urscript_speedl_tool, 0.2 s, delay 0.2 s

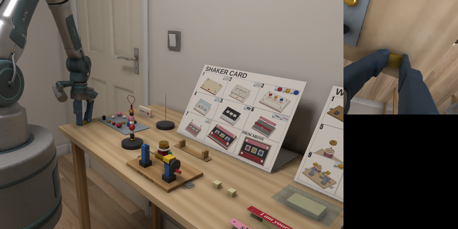R -383 433 1149, -4 100 -5, -60 -7 -80, 24. Base. Camera 1245, 1 32 95, 100 -2 0

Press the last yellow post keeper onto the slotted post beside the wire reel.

speedl(in_tool([0.003, 0.009, -0.095, 0.00, 0.00, 0.00]), a=5)
rq_move(253)
set_base([0.000, 0.000, 0.00])
